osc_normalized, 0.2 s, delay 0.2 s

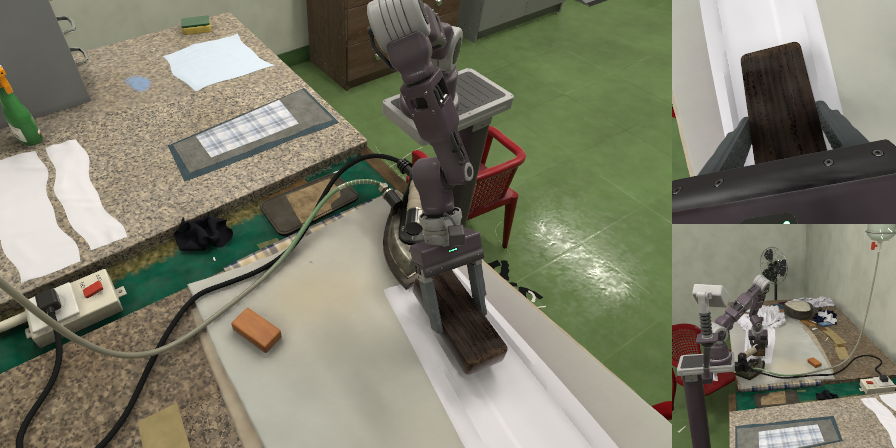R 341 389 56, 10 55 -83, 99 -16 1, 77. Camera 770 707 819, -35 -59 -73, -85 53 -2

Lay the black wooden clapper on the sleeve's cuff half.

[-0.003, -0.002, -0.067, 0.006, 0.012, 0.003, -0.87]
